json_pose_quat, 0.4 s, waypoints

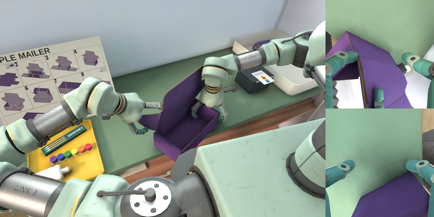R 463 -107 24, 9 -12 -99, -85 50 -13, 96, tips 0 -55 146, 48 30 146, -49 27 146. L 413 150 138, 28 -60 -75, 94 34 8, 86, tips 0 50 147, 45 -24 146, -43 -27 147. Base. Camera -54 230 665, 67 -18 -73, -26 -97 0
{"right": {"position": [0.463, -0.107, 0.024], "rotation": [0.008, -0.492, 0.867, -0.073], "gripper": 0.096, "thumb": [0.000, -0.055, 0.146], "index": [0.048, 0.030, 0.146], "middle": [-0.049, 0.027, 0.146]}, "left": {"position": [0.413, 0.150, 0.138], "rotation": [0.310, 0.549, 0.757, -0.172], "gripper": 0.086, "thumb": [0.000, 0.050, 0.147], "index": [0.045, -0.024, 0.146], "middle": [-0.043, -0.027, 0.147]}, "base": [0.000, 0.000, 0.000]}

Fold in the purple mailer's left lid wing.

{"right": {"position": [0.464, -0.108, 0.011], "rotation": [-0.002, -0.488, 0.868, -0.089], "gripper": 0.111, "index": [0.048, 0.029, 0.146], "middle": [-0.072, 0.031, 0.145]}, "left": {"position": [0.414, 0.150, 0.137], "rotation": [0.310, 0.553, 0.754, -0.170], "gripper": 0.088, "index": [0.042, -0.020, 0.147], "middle": [-0.049, -0.034, 0.146]}}
